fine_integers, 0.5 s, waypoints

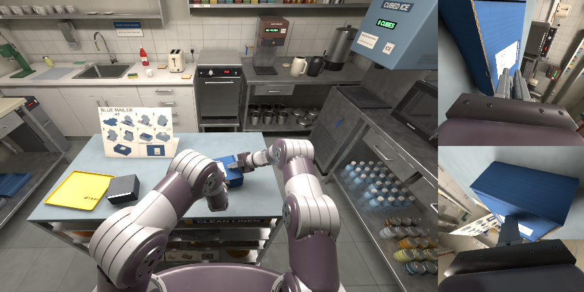R 602 -60 973, 29 72 -63, -77 -22 -60, 0. L 528 0 1001, 88 -1 -47, 47 -2 88, 12. Base. Head 0 43. Camera 22 0 1667, 73 0 -69, 0 -100 0
60244,-6043,97327,-19476,11517,1552,0,52759,-9,100101,15852,15352,9357,1215,0,0,0,-1,7578

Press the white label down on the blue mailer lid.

60060,-5950,96290,-19600,11683,1678,0,58998,1156,100132,18154,14009,7041,1215,-5,-2,0,-4,7577
